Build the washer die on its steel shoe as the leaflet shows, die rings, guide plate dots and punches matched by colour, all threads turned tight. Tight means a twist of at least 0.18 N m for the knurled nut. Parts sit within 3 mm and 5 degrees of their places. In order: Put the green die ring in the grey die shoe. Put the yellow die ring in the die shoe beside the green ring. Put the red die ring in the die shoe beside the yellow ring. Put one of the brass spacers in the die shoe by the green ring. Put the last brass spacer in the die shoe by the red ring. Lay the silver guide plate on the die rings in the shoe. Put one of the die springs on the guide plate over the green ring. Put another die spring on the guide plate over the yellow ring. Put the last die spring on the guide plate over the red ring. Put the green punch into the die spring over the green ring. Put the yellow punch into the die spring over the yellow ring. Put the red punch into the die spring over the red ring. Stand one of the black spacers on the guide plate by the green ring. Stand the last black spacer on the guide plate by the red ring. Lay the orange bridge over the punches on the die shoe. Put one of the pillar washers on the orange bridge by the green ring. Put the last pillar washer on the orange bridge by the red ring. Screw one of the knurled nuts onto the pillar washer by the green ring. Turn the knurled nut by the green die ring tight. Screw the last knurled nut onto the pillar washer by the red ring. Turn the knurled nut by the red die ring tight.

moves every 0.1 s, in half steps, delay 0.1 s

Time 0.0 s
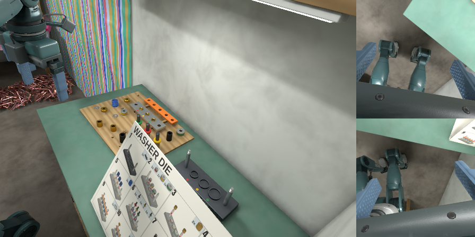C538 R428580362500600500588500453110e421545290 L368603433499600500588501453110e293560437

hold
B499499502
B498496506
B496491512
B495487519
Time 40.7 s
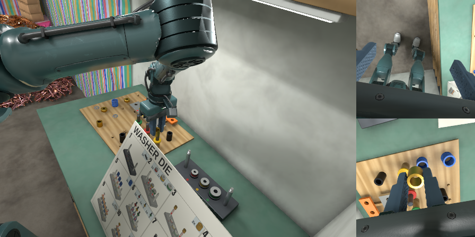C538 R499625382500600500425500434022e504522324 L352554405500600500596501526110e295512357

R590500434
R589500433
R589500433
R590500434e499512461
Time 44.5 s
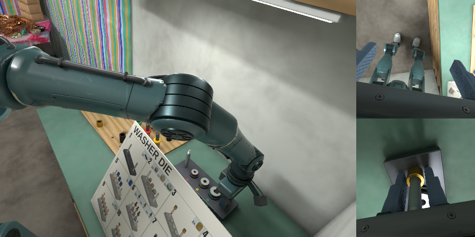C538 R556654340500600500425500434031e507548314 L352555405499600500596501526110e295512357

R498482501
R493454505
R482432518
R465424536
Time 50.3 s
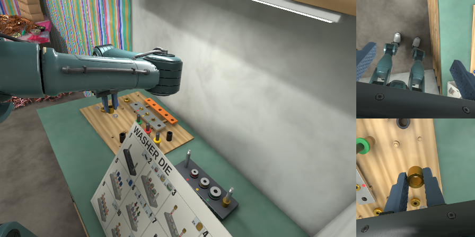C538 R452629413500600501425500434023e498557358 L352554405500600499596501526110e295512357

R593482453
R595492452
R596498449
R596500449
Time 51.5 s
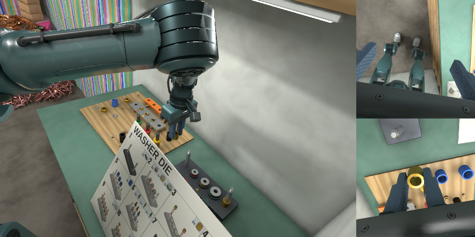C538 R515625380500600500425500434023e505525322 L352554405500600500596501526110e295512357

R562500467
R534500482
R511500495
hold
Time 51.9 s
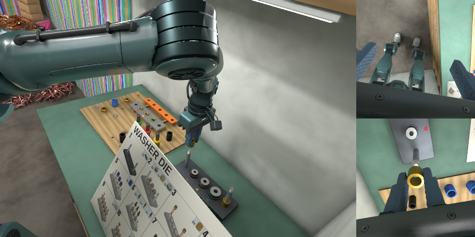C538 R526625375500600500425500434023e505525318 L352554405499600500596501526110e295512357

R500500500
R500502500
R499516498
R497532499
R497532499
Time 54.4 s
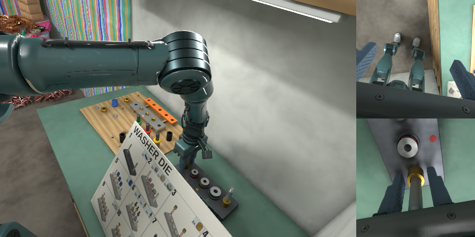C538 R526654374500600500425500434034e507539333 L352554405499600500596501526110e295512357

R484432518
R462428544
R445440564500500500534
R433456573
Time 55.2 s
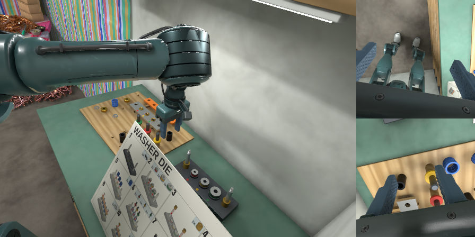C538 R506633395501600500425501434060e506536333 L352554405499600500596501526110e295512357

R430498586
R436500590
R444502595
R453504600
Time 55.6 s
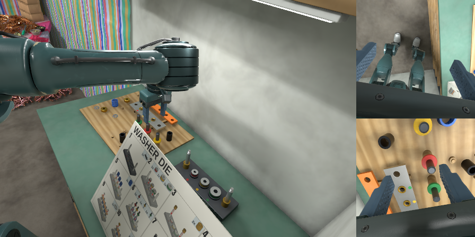C538 R491633414500600500425500434068e504547347 L352554405499600500596501526110e295512357

R466518601
R480538597500500500500
R489554578
R497560551
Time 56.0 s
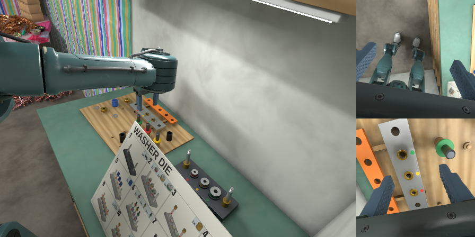C538 R483637436500600500425500434068e493560365 L352554405499600500596501526110e295512357

R502550525
R504526509
R503506501
hold
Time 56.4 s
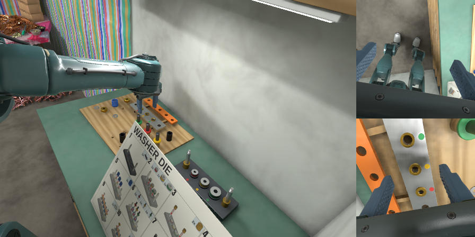C538 R483647443500600500425500434068e485567372 L352554405499600500596501526110e295512357

hold
R501524502
R499546503
R496550502
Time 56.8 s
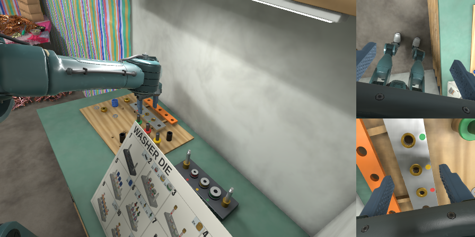C538 R483647443500600500425500434068e485567373 L352554405499600500596501526110e295512357

R500540500
R500522500
R500506500
hold
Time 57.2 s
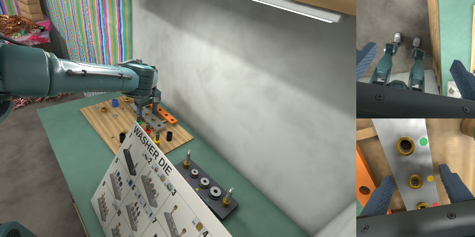C538 R482657443500600500425500434068e481572374 L352554405499600500596501526110e295512357

R500500500500500500474
R500500500
hold
hold
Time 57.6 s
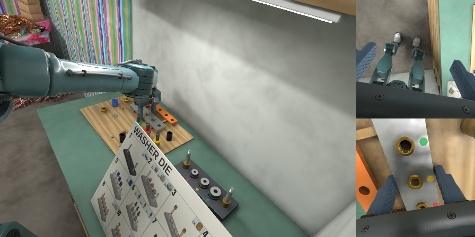C538 R482657443500600500425500434052e481572374 L352554405499600500596501526110e295512357

hold
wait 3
R501474497
R502444495e529464486
R512414482e549446467
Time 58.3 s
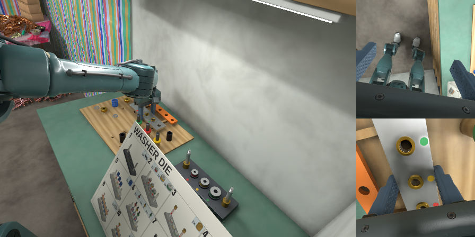C538 R482656443500600499425500434052e482571374 L352555406499600499596501526110e295512357

R521400461e561440453
R534408440
R541426427
R547444415
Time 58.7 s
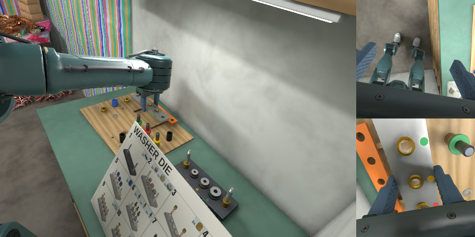C538 R487638435501600500425500434052e494559364 L352555405499600499596501526110e295512357

R550456412
R550470407
R551480405
R553488404
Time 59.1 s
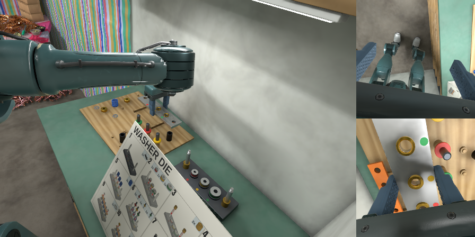C538 R497630416500600500425500434052e504547346 L352554405499600499596501526110e295512357

R553492404
R551494405
R551492405
R551494405e497460436
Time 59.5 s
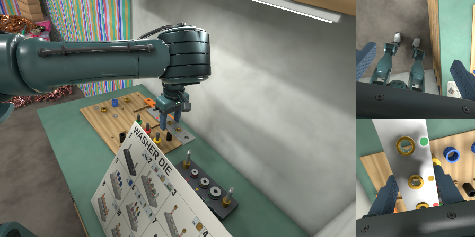C538 R509629395500600500425500434052e506534331 L352555405499600499596501526110e295512357

R553494404
R551494403
R552494402
R551494405
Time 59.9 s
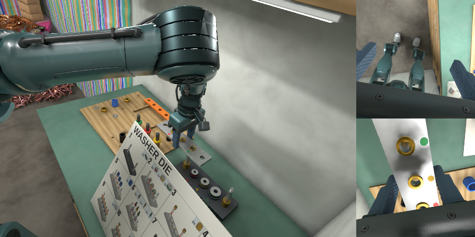C538 R520629375500600500425500434052e505526318 L352554405499600499596501526110e295512357

R552494407e490490446
R544494419
R534494436
R516494465500500500500
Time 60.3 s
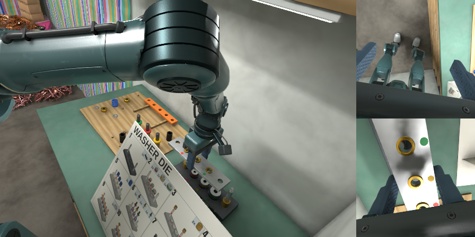C538 R531629355500600500425500434052e503523307 L352554405499600500596501526110e295512357

R504494490
hold
hold
hold
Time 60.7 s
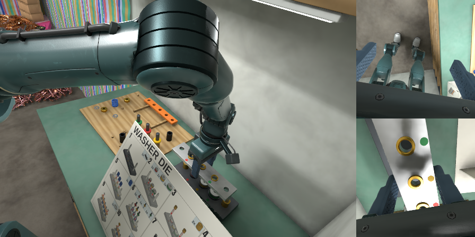C538 R533629351500600500425500434052e502523304 L352555405499600499596501526110e295512357

hold
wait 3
R514498514
R529504527
R533508532
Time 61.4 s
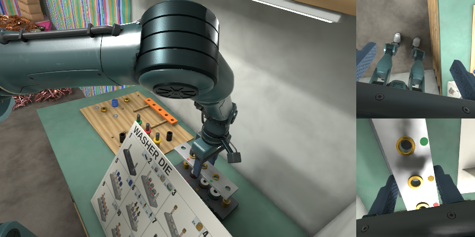C538 R535629352500600500425500434052e503524305 L352554405499600500596501526110e295512357

R528512525
R517514515
R509516507
R503516503
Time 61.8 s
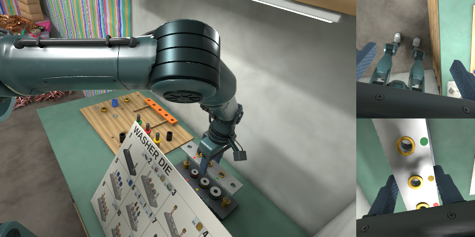C538 R540633357500600500425500434052e505529312 L352554405499600500596501526110e295512357

R500514500
R499514498
R497512499
R498504501
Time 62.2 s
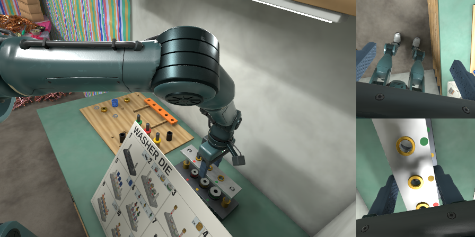C538 R541638357500600500425500434052e506532314 L352554405499600500596501526110e295512357

hold
hold
hold
R499512498
R500532500
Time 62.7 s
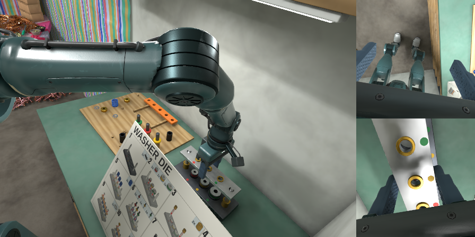C538 R541639357500600500425500434052e506532315 L352554405499600500596501526110e295512357

R498540501
R498538501
R500528500
R500518500
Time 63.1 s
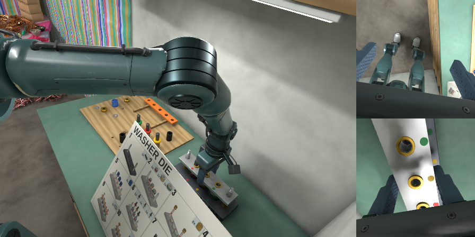C538 R541647357500600500425500434052e507537319 L352555405499600500596501526110e295512357

R500506500500498500500
hold
hold
hold
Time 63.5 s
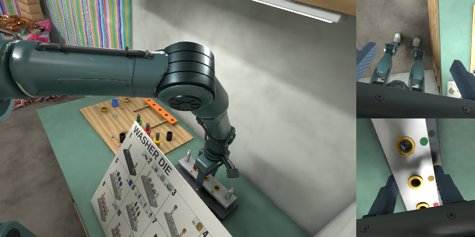C538 R541651357500600500425500434052e507539322 L352554405499600500596501526110e295512357

hold
hold
R497498499
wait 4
R500502500500500500510
hold
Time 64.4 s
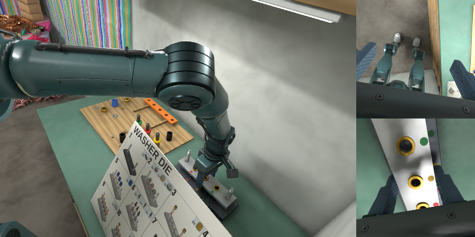C538 R541651357500600500425500434052e507539321 L352554405499600500596501526110e295512357

hold
hold
R500490500
R499468498e498486475
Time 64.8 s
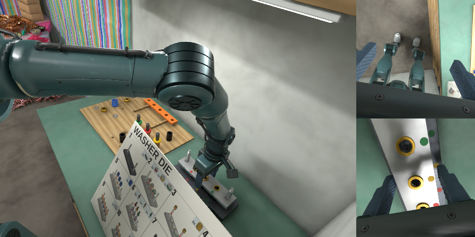C538 R541651357500600500425500434062e507539322 L352555405499600500596501526110e295512357

R487456499500504500500
R466458501500510500500
R446468505500518500500
R432478509500526500500
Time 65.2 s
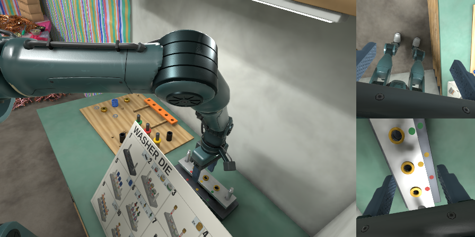C538 R537644357500600500423500436062e507533316 L352554405499600500596501526110e295512357

R424486515500532500482
R422492522500534500500e495476509
R425494527500534500500
R429496532501536502500
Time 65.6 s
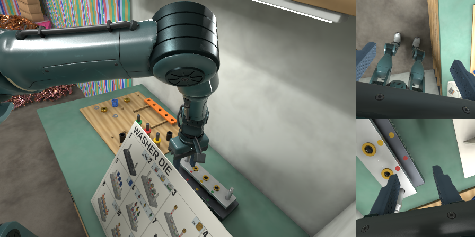C538 R519640361501600500410501457045e505526317 L352554405499600500596501526110e295512357

R431500537501536502500
R432502544500534500500
R436504549498534501500
R441506555501534502500
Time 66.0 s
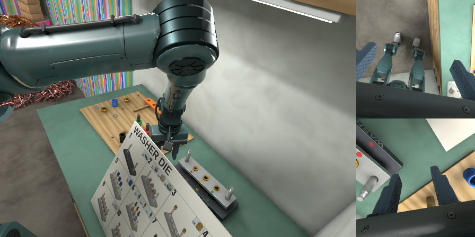C538 R504640370501600500402501482044e505525323 L352554405499600500596501526110e295512357

R447508559501536502500
R451512559500536500500
R459518556500530500500
R468526548500520500500
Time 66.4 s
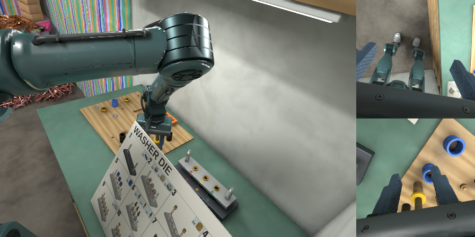C538 R494642381500600500400500505044e506532331 L352554405499600500596501526110e295512357

R480522534500512500500
R492510516
R499502503
hold
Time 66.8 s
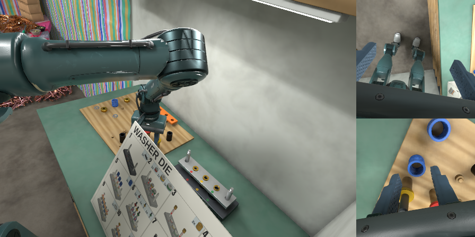C538 R489646388500600500401500515044e506538337 L352554405499600500596501526110e295512357

hold
hold
hold
R502500499
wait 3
R498522501
R496544502
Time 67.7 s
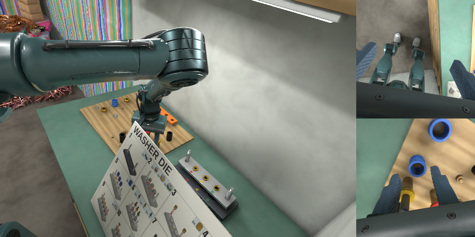C538 R490646388500600500401500515044e506538337 L352554405499600500596501526110e295512357

R496548502
R498538501
R500522500
hold
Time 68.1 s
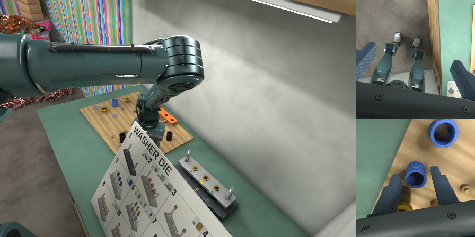C538 R489655388500600500401500515044e505543341 L352555405499600500596501526110e295512357

hold
R500498500500500500476
hold
hold
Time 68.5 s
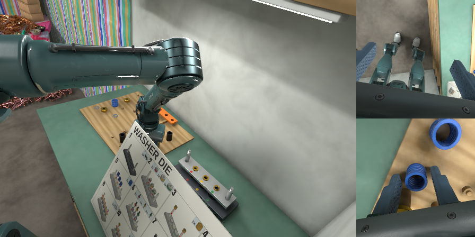C538 R489656388500600500401500515039e505544342 L352554405499600500596501526110e295512357

hold
hold
hold
R500476496
R504450490500498500500
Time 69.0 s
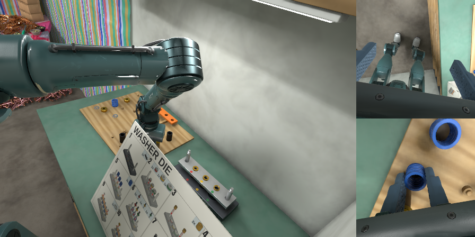C538 R489656388500600500401500515028e505544342 L352554405499600500596501526110e295512357

R516434465500484500500e506446448
R529432440500470500500e503432429
R545444425500466500500e497432430
R559458423500464500500
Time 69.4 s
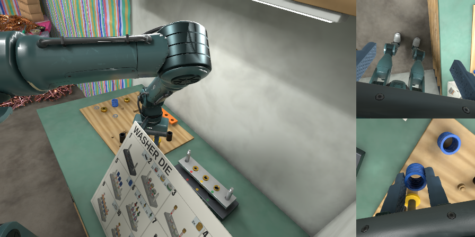C538 R492643381500600500400500504028e506533331 L352555405499600499596501526110e295512357

R571470431500464500500
R581480436498464501500
R592488444498464501500
R597494453500462500500e498506460
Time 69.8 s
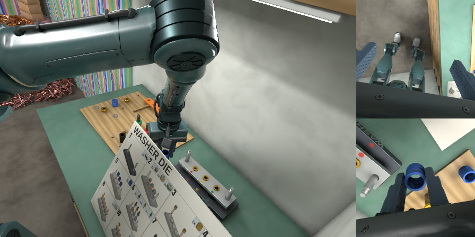C538 R507636366500600500403500477028e504522319 L352555405499600500596501526110e295512357

R600498458500462500500e502520462
R600500460500462500500e505528470
R603500461499462498500e506532478
R599500461499464498500e506536484
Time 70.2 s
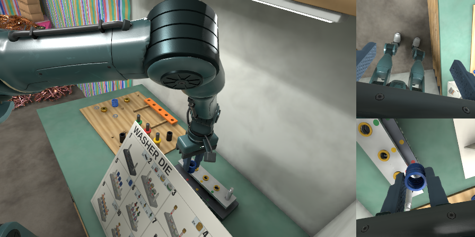C538 R529635356499600500412499452028e504525311 L352554405500600500596501526110e295512357

R583500465499472498500
R564500471499482498500
R534500484
R511500495500496500500
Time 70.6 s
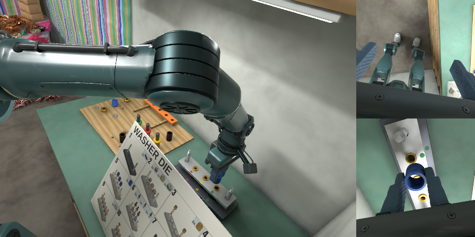C538 R546635350500600500423500436028e505532309 L352555405499600500596501526110e295512357

hold
hold
hold
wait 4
R500518500
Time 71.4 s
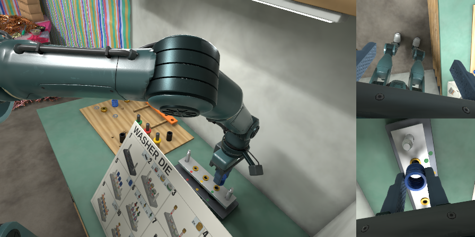C538 R549635348500600500425500434028e505533309 L352554405499600500596501526110e295512357

R501534502
R501536502
R500528500
R500522500
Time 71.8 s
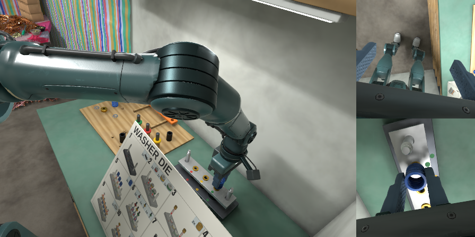C538 R549641349500600500425500434028e506536311 L352554405499600500596501526110e295512357

R500516500
R500510500
hold
hold
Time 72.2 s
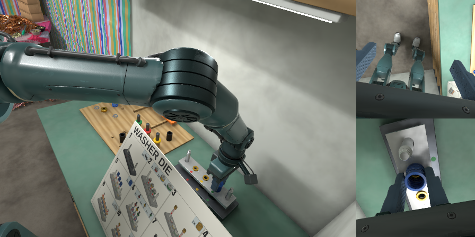C538 R549644349500600500425500434028e507538313 L352554405499600500596501526110e295512357

R500502500500500500511
hold
hold
hold
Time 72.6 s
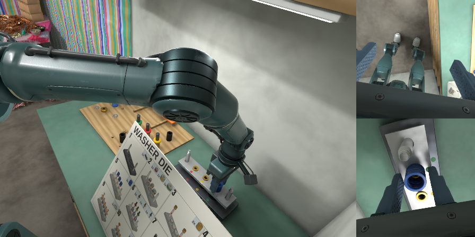C538 R549644348500600500425500434037e507538313 L352554405499600500596501526110e295512357

R500482500
R498448501
R490420498500502500504
R478404498e481442456
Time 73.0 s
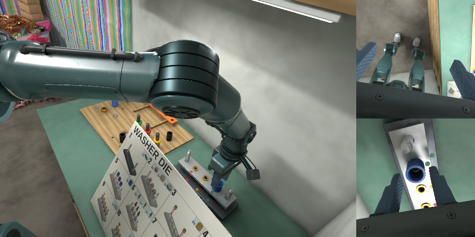C538 R548637349500600500425500434043e506535311 L352554405499600500596501526110e295512357

R464414502500502500500e478444457
R450446504
R453478502
R477494501
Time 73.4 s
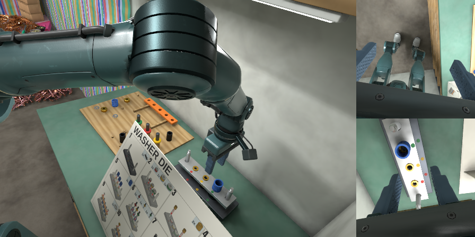C538 R540622349500600500424500435043e502523303 L352555405499600500596501526110e295512357

hold
hold
hold
B504501502
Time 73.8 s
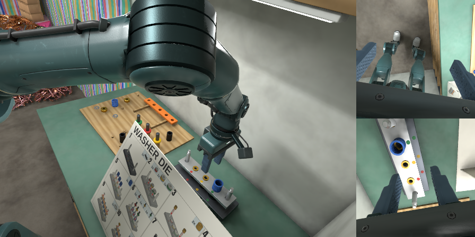C538 R538622349500600500424500435043e501521302 L352554405499600500596501526110e295512357

B515505507
B530511513
B541516517
B544518518
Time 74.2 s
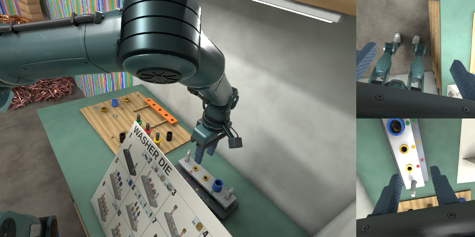C538 R532622360500600501426500433043e497521310 L344554411499600500596501529110e290512361

B539516516
B528510511
hold
hold
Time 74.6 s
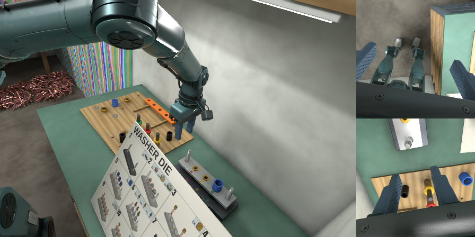C538 R518621380500600500429500430043e485521330 L329555424500600499594500533110e276512371

hold
hold
hold
hold
